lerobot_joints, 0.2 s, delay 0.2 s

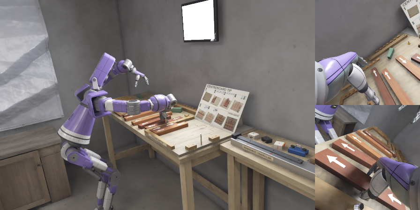R joints 124 70 -95 75 128 -85 -88, 490 -375 26, 0 0 -100, -1 100 0, 36, tips 15 11 124, 15 82 126, 6 43 74, -10 40 66. L joints 148 23 -79 100 82 -98 75, 508 5 267, 0 0 -100, -100 0 0, 96, tips 15 12 123, 21 -106 124, 4 -106 125, -13 -107 122. Torso joints 350. Base. Camera -374 -1965 703, 44 85 -28, 87 -48 -10
{"right_j1.pos": 123.8, "right_j2.pos": 69.5, "right_j3.pos": -94.9, "right_j4.pos": 74.6, "right_j5.pos": 128.3, "right_j6.pos": -84.7, "right_j7.pos": -88.0, "right_grip.pos": 38, "right_thumb_x.pos": 15.1, "right_thumb_y.pos": 11.2, "right_thumb_z.pos": 124.4, "right_index_x.pos": 15.4, "right_index_y.pos": 81.8, "right_index_z.pos": 125.5, "right_middle_x.pos": 6.2, "right_middle_y.pos": 43.5, "right_middle_z.pos": 73.8, "right_ring_x.pos": -10.0, "right_ring_y.pos": 40.4, "right_ring_z.pos": 66.2, "left_j1.pos": 148.5, "left_j2.pos": 23.1, "left_j3.pos": -79.2, "left_j4.pos": 99.6, "left_j5.pos": 81.6, "left_j6.pos": -98.0, "left_j7.pos": 75.0, "left_grip.pos": 100, "left_thumb_x.pos": 15.1, "left_thumb_y.pos": 12.0, "left_thumb_z.pos": 123.1, "left_index_x.pos": 21.1, "left_index_y.pos": -105.7, "left_index_z.pos": 124.2, "left_middle_x.pos": 4.0, "left_middle_y.pos": -106.2, "left_middle_z.pos": 125.3, "left_ring_x.pos": -12.5, "left_ring_y.pos": -106.9, "left_ring_z.pos": 121.6, "t1.pos": 350.0, "forward.pos": 0.0, "left.pos": 0.0, "turn_left.pos": 0.0}

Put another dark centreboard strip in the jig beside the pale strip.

{"right_j1.pos": 123.8, "right_j2.pos": 69.6, "right_j3.pos": -94.9, "right_j4.pos": 74.7, "right_j5.pos": 128.3, "right_j6.pos": -84.7, "right_j7.pos": -88.0, "right_grip.pos": 11, "right_thumb_x.pos": 17.0, "right_thumb_y.pos": 41.0, "right_thumb_z.pos": 118.8, "right_index_x.pos": 18.2, "right_index_y.pos": 52.6, "right_index_z.pos": 118.9, "right_middle_x.pos": 6.2, "right_middle_y.pos": 43.5, "right_middle_z.pos": 70.7, "right_ring_x.pos": -10.0, "right_ring_y.pos": 40.4, "right_ring_z.pos": 63.2, "left_j1.pos": 148.5, "left_j2.pos": 23.1, "left_j3.pos": -79.2, "left_j4.pos": 99.6, "left_j5.pos": 81.6, "left_j6.pos": -98.0, "left_j7.pos": 75.0, "left_grip.pos": 100, "left_thumb_x.pos": 15.1, "left_thumb_y.pos": 12.0, "left_thumb_z.pos": 123.1, "left_index_x.pos": 21.1, "left_index_y.pos": -105.7, "left_index_z.pos": 124.2, "left_middle_x.pos": 4.0, "left_middle_y.pos": -106.2, "left_middle_z.pos": 125.3, "left_ring_x.pos": -12.5, "left_ring_y.pos": -106.9, "left_ring_z.pos": 121.6, "t1.pos": 350.0, "forward.pos": 0.0, "left.pos": -0.1, "turn_left.pos": 0.0}
